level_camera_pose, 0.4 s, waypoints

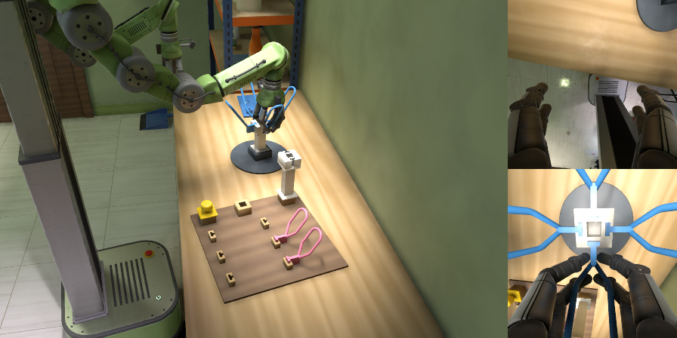R 59 773 1320, -5 100 0, 89 5 46, 9, tips 19 -10 147, 18 15 146, -18 9 146, -18 -8 146. L -286 691 1517, 0 100 0, 33 0 -94, 126, tips 18 74 147, 18 -74 147, -18 -74 147, -18 74 147. Base. Camera 1737, 1 59 81, 100 -1 0
R515693580495600500589505546009t500500500i500500500m500500500r500500500 L429673629500600500533500406126t500500500i500500500m500500500r500500500 B500500500

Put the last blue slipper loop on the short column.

R515679579495600500588505548056t500475500i500527501m500528500r500471501
